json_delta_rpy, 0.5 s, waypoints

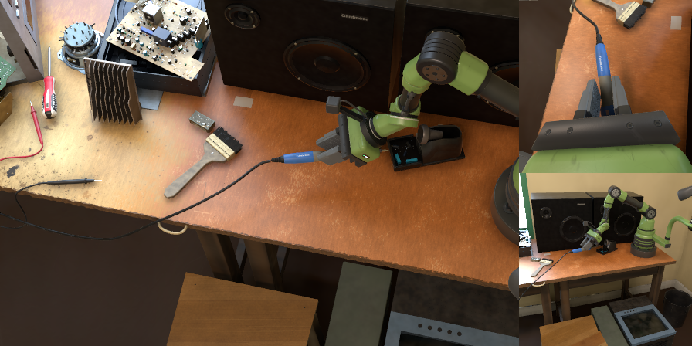R 412 1 91, 76 23 -60, 29 -96 0, 22. Camera 208 779 1516, 20 -43 -88, -96 -25 -10

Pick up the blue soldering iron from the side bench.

{"arm": {"position": {"x": 22.0, "y": 54.9, "z": -53.4}, "rotation": {"roll": -1.1, "pitch": 2.8, "yaw": 0.7}, "grip": 0.00}}
